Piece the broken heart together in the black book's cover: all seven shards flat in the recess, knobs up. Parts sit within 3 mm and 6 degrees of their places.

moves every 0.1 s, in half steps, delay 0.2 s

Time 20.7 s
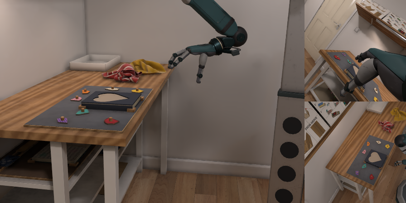C515 R529561574454588488413453487096t515488623i521606624m504606625e516465576

hold
Rm500498500
Ri498500500m500481499
Ri496500500m500456485
Ri495500500m501444462
Rm502458456
Ri498500500m502481468
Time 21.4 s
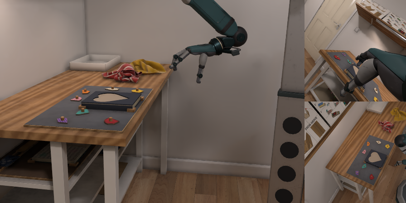C515 R529561574454588488413453487087t515488623i518605624m504574618e516465576

hold
Rm501498493
Rt500501500i499499500m500500495
R495500507500502498500t500511501i499489501
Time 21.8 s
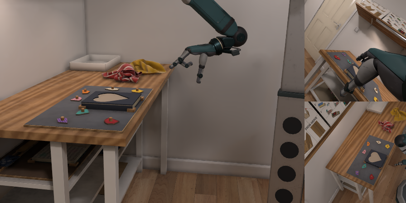C515 R529561574454588488413453487072t515488623i516605624m506544578e516465576

R487498516500508498500t500514501
R469496533501514494500t500515501i500485501
R449494553502522490500t500513500i500487500
R432490574502528488500t500513500i500487500
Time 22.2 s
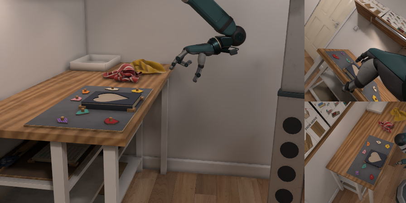C515 R527561576455589490412454490055t515499624i515595625m506544574e516463578

R422488589503532486500t500513500i500489500
R416488596501530484500t500512500i500488500
R415488600501528482500t500510500i500488500
R415488600500526482500t500509500i500488500
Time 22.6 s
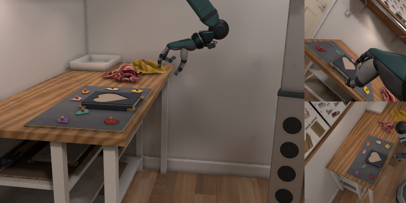C515 R510559595464593500407464512030t515516624i515577625m506544574e513443599

R415488600499522484500t500509500i500495500
R413488601499520484500t500508500i500495500
R415488602497518483500t500503499i500494499
R417488600497516483500t501514496i502481495m500500497
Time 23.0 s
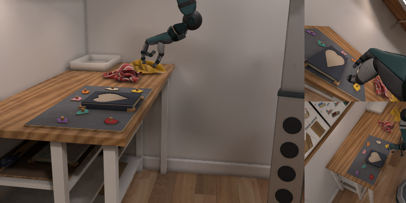C515 R494557614475597504407475526015t515525625i515568625m506544574e516429611

R415488602497514483500t500506499i501494499m500500499
R415488602497512483500t501516495i502487495m500500498
R417488600495512485500t499498501i499504501m500500501
R423490593495510485500t499493502i498509502m500500502
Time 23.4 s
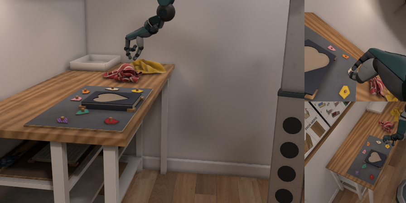C515 R473555638489599504408489538000t516537622i517555623m506544573e523419622

R432492585496508487500m500500502
R448492565498506491500i499507502
R467492542499504494500
R484496521
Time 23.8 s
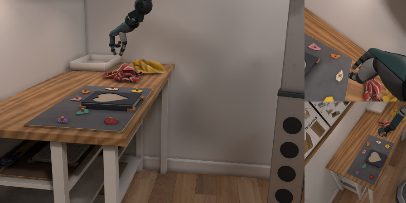C515 R458553655499600500410499544008t515531624i515563625m506544574e524423628

hold
R502502502500500500500
hold
hold
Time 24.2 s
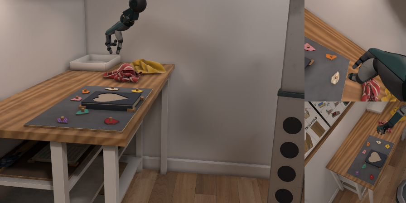C515 R456553658500600500410500545009t515530624i515564625m506544574e524424629

hold
R500504500
R500514500e500514500
R500528500e500528500
R500540500e500540500
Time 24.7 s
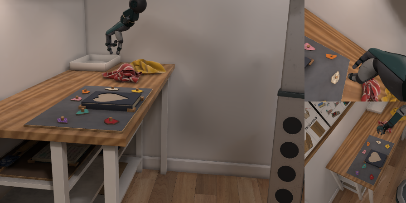C515 R456553658500600500410500545009t515530624i515564625m506544574e524425629

R500550500e498548500
R500550500e498548500
R500542500e500542500
R500542500e500542500
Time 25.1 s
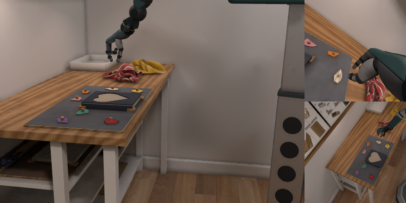C515 R456564658500600500410500545009t515530624i515564625m506544574e524436629

R500538500e500540500
R500540500e500540500
R500540500e500540500
R500538500e500538500
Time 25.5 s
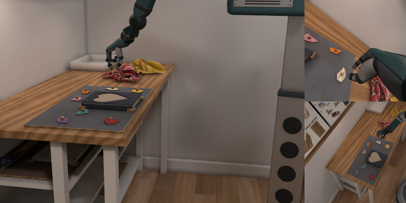C515 R456573658500600500410500545009t515530624i515564625m506544574e524445629

R500534500e500536500
R500536500e500536500
R500536500e500536500
R500532500e500534500
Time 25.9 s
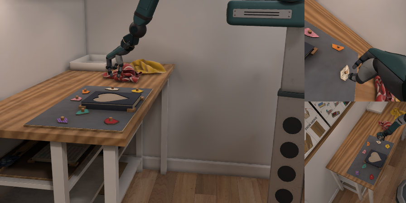C515 R456581658500600500410500545009t515530624i515564625m506544574e524453629

R500524500e502526498
hold
hold
hold
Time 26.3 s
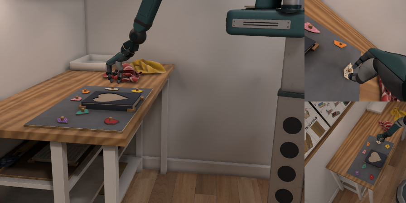C515 R456586658500600500410500545009t515530624i515564625m506544574e524458629

hold
hold
R495502505
R490502508
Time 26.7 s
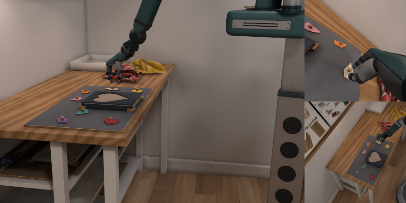C515 R456586658500600500410500545009t515530624i515564625m506544574e524458629

R486508508
R488516508
R493522505
R498526502t500505500i500496500
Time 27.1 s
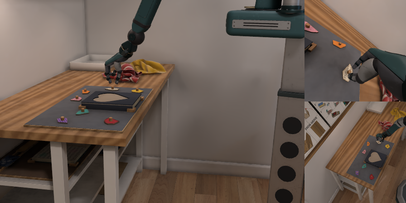C515 R454588660500600500411500545009t515530624i515564625m506544574e523461629

R500522500
R500514500i500495500
R500506500
Rt501503499i501496499m500500499
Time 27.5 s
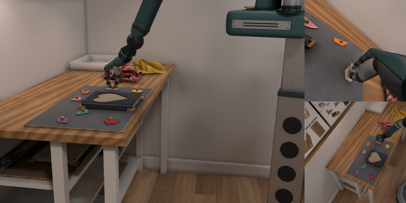C515 R453592660500600500411500545004t515534624i515561625m506544574e523465629

Rm500500497
Rt501504499i501496499
Rt500503499i500497499m500500497
R500492500m500500497
R500482500m500500497
R500472500503494496500
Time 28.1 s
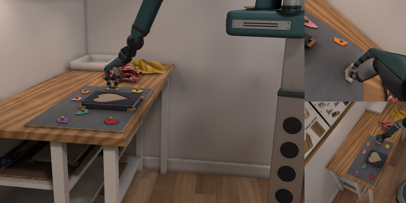C515 R453593660500600500411500545001t515535624i516558625m506544572e523465630

R498468500508484491500
R495480495514468482500
R494492491520452473500
R494498489525434464500
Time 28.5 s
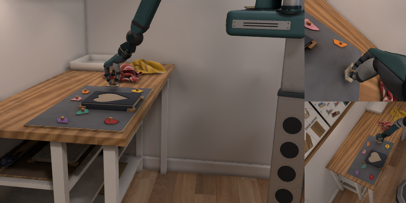C515 R453588660503600503408502540002t515535624i516558625m506544569e523461629

R494500487528420459500
R494502487526414460500
R496502489524414462500
R498504489516426469500
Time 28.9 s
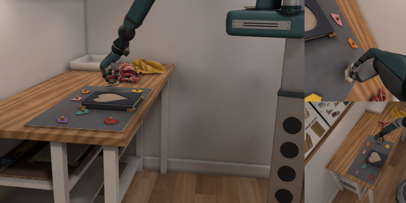C515 R453587659521594526403523496001t515535624i516558625m506544569e522462626

R500504492511444478500
R501506496507464487500
R500506498504482493500
R500506500
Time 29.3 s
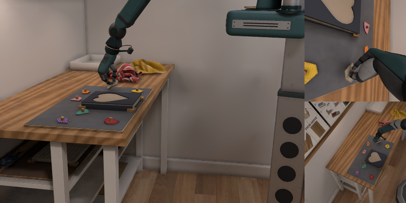C515 R452587657520584551426547452001t515535624i516558625m506544569e520467624

R500506500500498500500i500498500
Rt500501500i500499500
R500502500t500499500i500501500
R500502500t500496500i500503499
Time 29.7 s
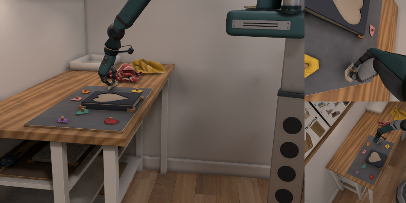C515 R452588657518582554432550447002t515535624i516559625m506544569e519469623

R502502500
hold
R500498500i499502500m500500502
R500494500i499502501m500499503
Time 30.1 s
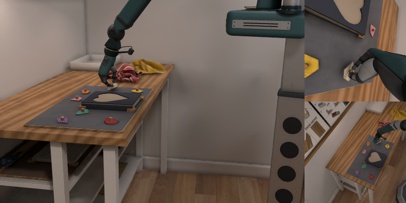C515 R452589657518582554431550447005t515532624i516560625m506544569e519469623

R500488500500504502500t500499501m500499504
R500486502497518506500
R499484506493534513500m500500502
R500488508489556522500m500501502
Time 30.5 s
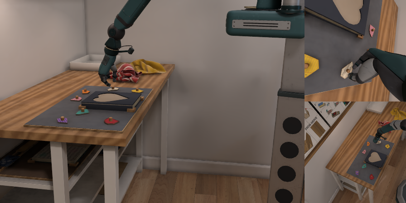C515 R452588657518583553431549447008t515531624i515563625m506543571e519468623

R502494513484576531500
R503496515476588538500
R505498515471592543500
R507498516471584543500
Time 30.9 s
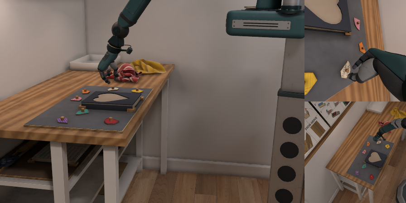C515 R453585659523591533406529484009t515530625i515563626m507544574e522462626

R508498514474570538500
R507498507480548527500
R503498505486528518500i500501500
R502500502494514509500
